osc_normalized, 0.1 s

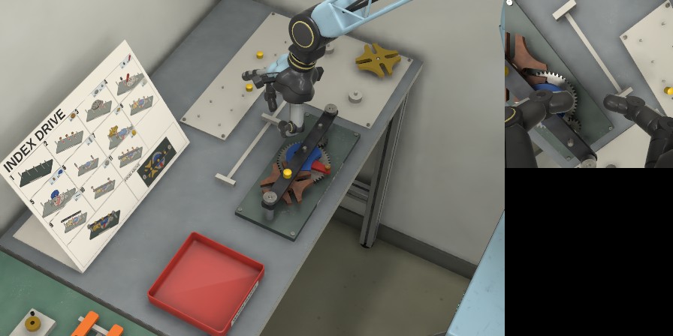R 704 -100 107, 22 12 -97, 78 -61 10, 36, tips 0 -31 158, 30 124 157, 0 28 160, -30 125 157. Base. Camera 154 940 1371, 32 -54 -78, -86 -51 0

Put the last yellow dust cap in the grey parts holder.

[-0.056, 0.067, 0.000, -0.050, 0.062, -0.087, 0.53, 0.000, 0.000, 0.000, 0.000, 0.000, 0.000, 0.000, 0.000, 0.000, 0.000, 0.000, 0.000, 0.000, 0.000, 0.000]
